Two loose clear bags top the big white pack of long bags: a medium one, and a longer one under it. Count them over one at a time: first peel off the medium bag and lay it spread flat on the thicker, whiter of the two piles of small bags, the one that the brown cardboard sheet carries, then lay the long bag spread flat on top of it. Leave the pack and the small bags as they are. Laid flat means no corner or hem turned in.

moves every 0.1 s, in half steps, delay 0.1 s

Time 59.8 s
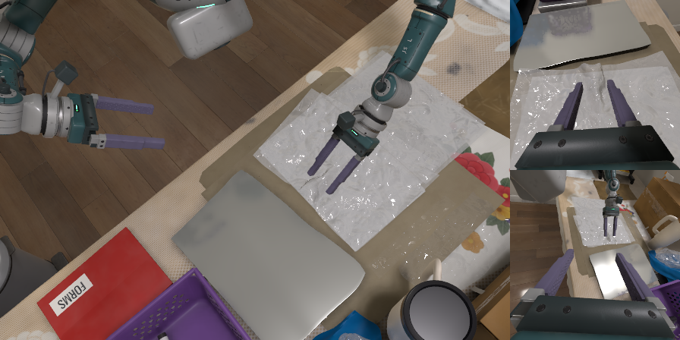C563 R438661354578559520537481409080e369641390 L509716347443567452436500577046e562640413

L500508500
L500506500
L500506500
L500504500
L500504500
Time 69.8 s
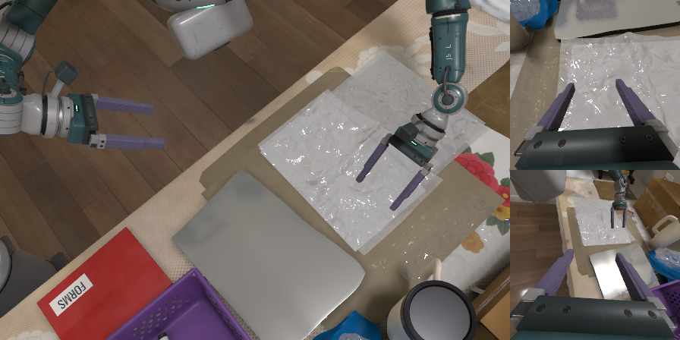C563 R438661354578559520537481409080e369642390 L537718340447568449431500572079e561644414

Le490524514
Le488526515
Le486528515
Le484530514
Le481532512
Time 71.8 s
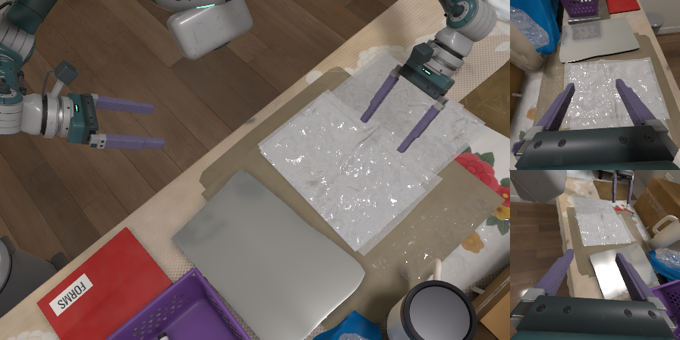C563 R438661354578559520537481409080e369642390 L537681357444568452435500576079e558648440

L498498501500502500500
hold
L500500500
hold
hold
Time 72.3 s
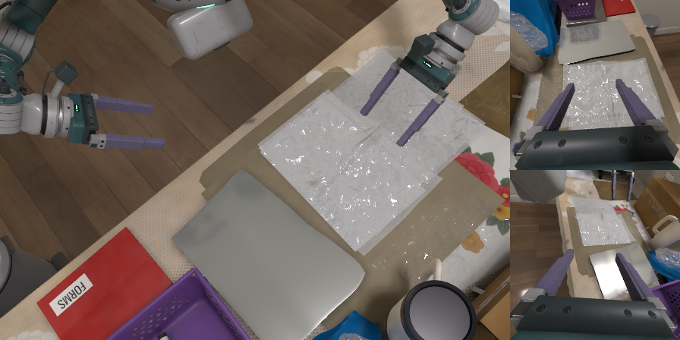C563 R438661354578559520537481409080e369642390 L537681358444568453436500577079e558648440

hold
hold
hold
hold
hold
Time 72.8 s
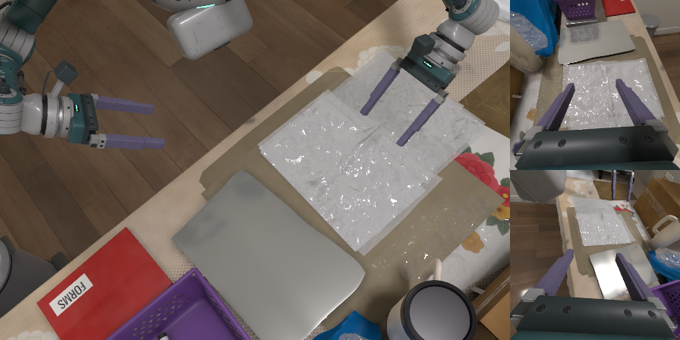C563 R438661354578559520537481409080e369642390 L537681358444568453436500577079e558648440

done
